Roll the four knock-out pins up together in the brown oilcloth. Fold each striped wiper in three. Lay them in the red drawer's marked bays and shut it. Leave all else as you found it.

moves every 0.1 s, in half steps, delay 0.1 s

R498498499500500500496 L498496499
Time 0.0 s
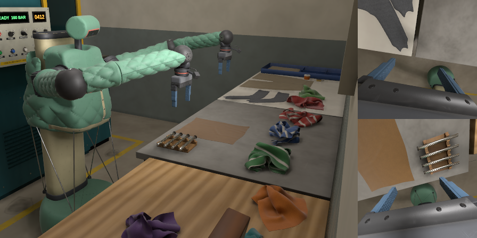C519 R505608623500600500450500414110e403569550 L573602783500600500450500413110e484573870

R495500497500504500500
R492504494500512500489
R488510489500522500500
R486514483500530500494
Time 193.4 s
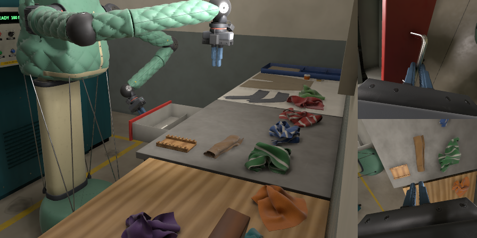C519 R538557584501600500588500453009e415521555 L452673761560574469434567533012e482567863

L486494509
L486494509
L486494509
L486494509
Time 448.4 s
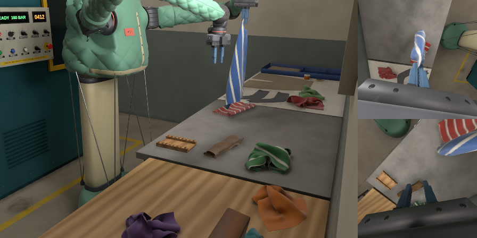C519 R547565652500600500581500558030e448475580 L585523706500600500414500550002e581506826

hold
hold
hold
hold
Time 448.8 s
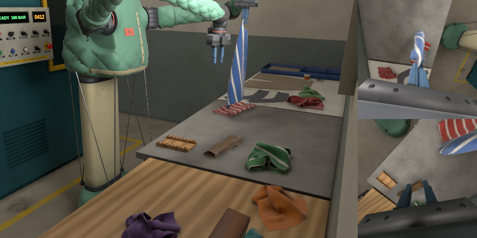C519 R547565652500600500581500558030e448475580 L585523706500600500414500550002e581506826

hold
hold
hold
hold
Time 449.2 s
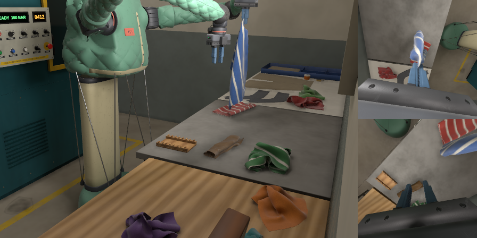C519 R547565652500600500581500558030e448475580 L585523706500600500414500550002e581506826

hold
hold
hold
hold
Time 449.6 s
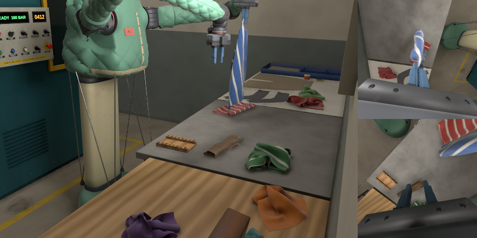C519 R547565652500600500581500558030e448475580 L585523706500600500414500550002e581506826

hold
hold
hold
hold
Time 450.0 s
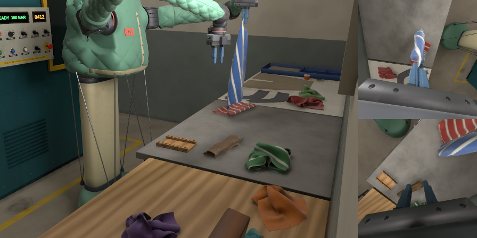C519 R547565652500600500581500558030e448475580 L585523706500600500414500550002e581506826

hold
hold
hold
hold
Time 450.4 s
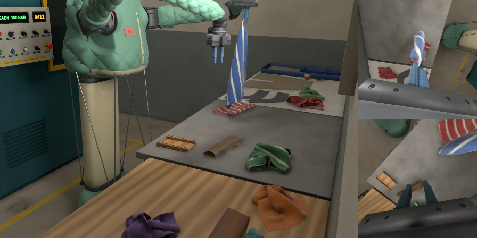C519 R547565652500600500581500558030e448475580 L585523706500600500414500550002e581506826

hold
hold
hold
hold
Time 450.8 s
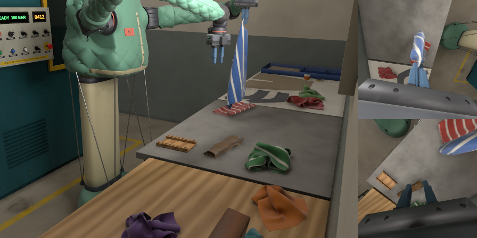C519 R547565652500600500581500558030e448475580 L585523706500600500414500550002e581506826

hold
hold
hold
hold
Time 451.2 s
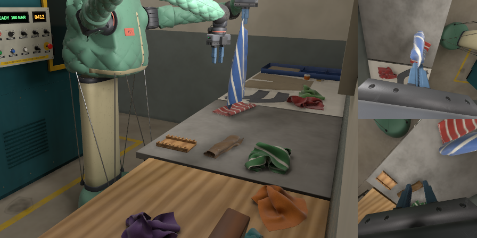C519 R547565652500600500581500558030e448475580 L585523706500600500414500550002e581506826

hold
hold
hold
hold
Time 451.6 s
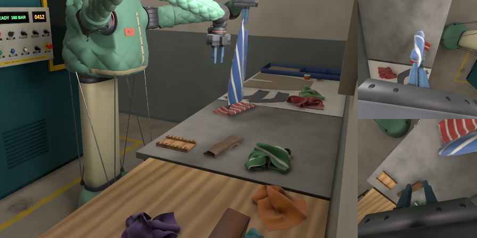C519 R547565652500600500581500558030e448475580 L585523706500600500414500550002e581506826

hold
hold
hold
hold
hold
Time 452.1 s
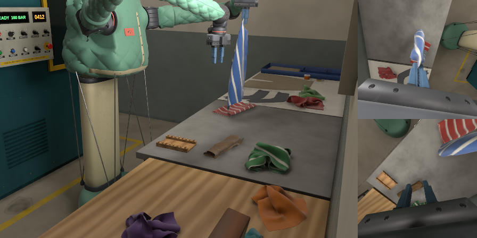C519 R547565652500600500581500558030e448475580 L585523706500600500414500550002e581506826

hold
hold
hold
hold
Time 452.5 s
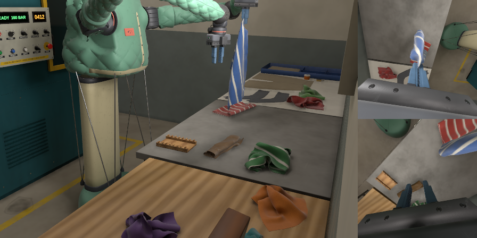C519 R547565652500600500581500558030e448475580 L585523706500600500414500550002e581506826

hold
hold
hold
hold
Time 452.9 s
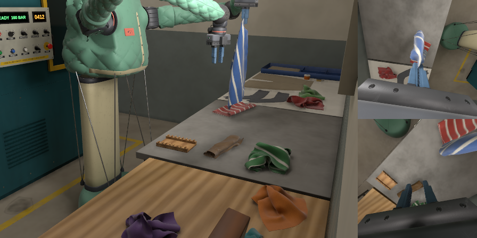C519 R547565652500600500581500558030e448475580 L585523706500600500414500550002e581506826

hold
hold
hold
hold
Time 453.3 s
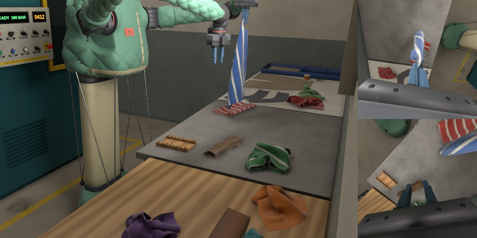C519 R547565652500600500581500558030e448475580 L585523706500600500414500550002e581506826

hold
hold
hold
hold
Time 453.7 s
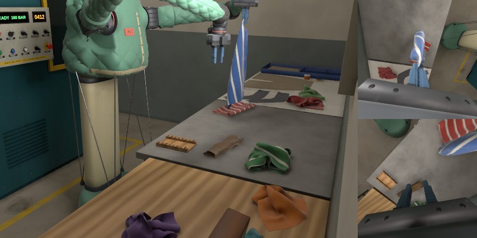C519 R547565652500600500581500558030e448475580 L585523706500600500414500550002e581506826

hold
L496496499500508500500e500490494
Re510504505 L495496497500518500500e499470498
L495494497499526498500e495462497
L495494497499532498500e495466497
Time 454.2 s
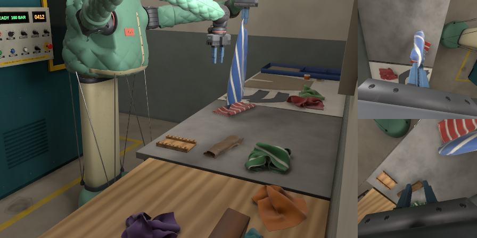C519 R547565652500600500581500558030e448475580 L585523705500600500417499555002e581503826

L495494497500536500500
L494494495500538500500
L496496495500538500500
L496496495500536500500e504504486
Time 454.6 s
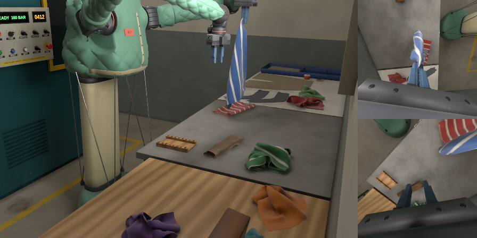C519 R546565652500600500581500558030e448475580 L584522705500600500435500576002e580499827

L495494497500536500500
L493492498500536500500
L493494498500536500500
L494494495500536500500
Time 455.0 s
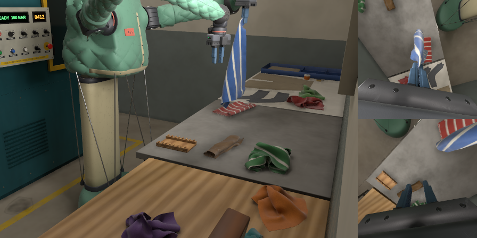C519 R546565652500600500581500558030e448475580 L584522704500600500457500590002e580499826

L494494495500538500500e501490489
L494496495500538500500e498476492
L495492497499536498500
L493494498499536498500
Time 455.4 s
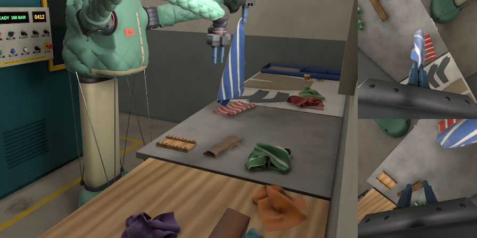C519 R547565652500600500581500558030e448475580 L584522704500600500482500598002e579496826

L495494497500536500500e504506486
L495496497500536500500
L495494497500536500500
L494494495500538500500
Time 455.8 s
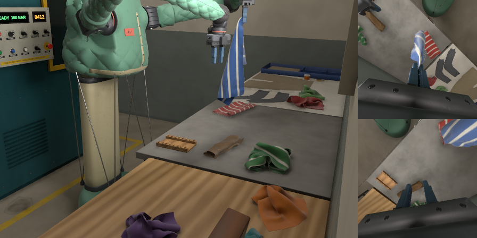C519 R546565652500600500581500558030e448475580 L584521703500600500505500600002e580496826

L494494495500536500500
L494496495500536500500
L495496497500536500500e505506482
L495494497500536500500
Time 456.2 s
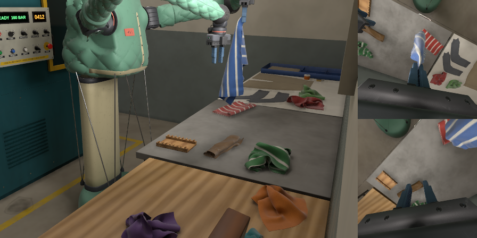C519 R547565652500600500581500558030e448475580 L583521703500600500534500594002e580498825

L495494497500528500500
L495496497500518500500
L495496497500510500500
hold
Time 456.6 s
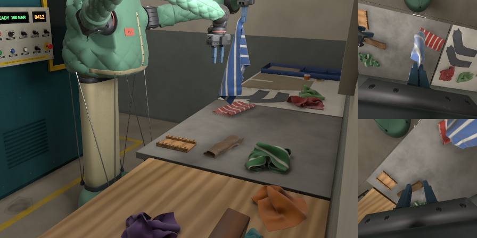C519 R546565652500600500581500558030e448475580 L583520702500600500550500587002e580498824

L496496499
hold
hold
hold
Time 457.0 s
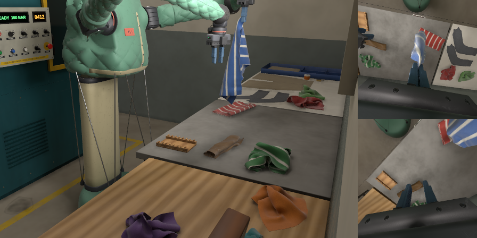C519 R547565652500600500581500558030e448475580 L583520702500600500550500586002e580498824

hold
L496496499
hold
hold
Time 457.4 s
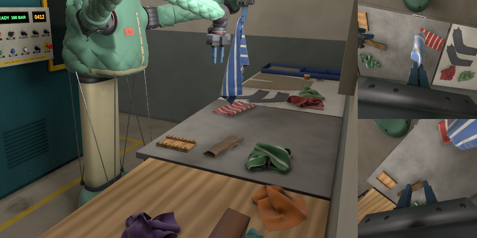C519 R547565652500600500581500558030e448475580 L583520702500600500550500586002e580498824

hold
hold
hold
hold
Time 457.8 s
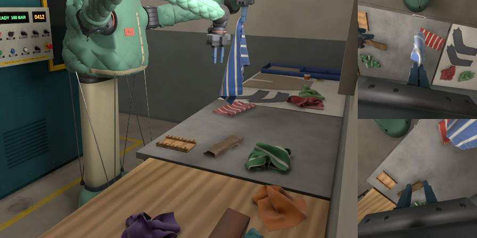C519 R547565652500600500581500558030e448475580 L583520702500600500550500586002e580498824

hold
hold
hold
L496496499
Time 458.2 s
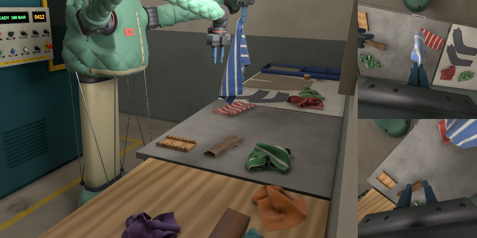C519 R547565652500600500581500558030e448475580 L583520702500600500550500586002e580498824

hold
hold
hold
hold
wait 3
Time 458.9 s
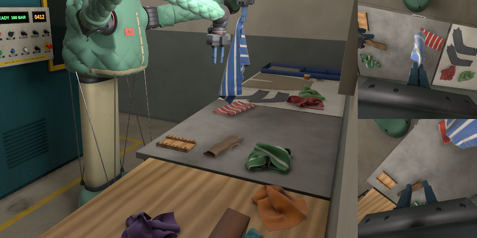C519 R547565652500600500581500558030e448475580 L583520702500600500550500586002e580498824

hold
hold
hold
hold
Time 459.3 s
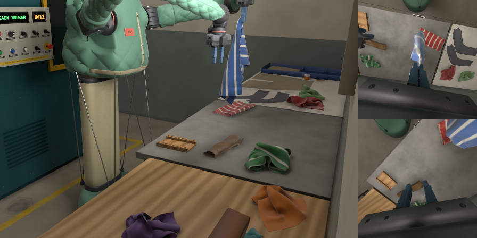C519 R547565652500600500581500558030e448475580 L583520702500600500550500586002e580498824

hold
hold
hold
L499496498498498492500
L503498495493496485500
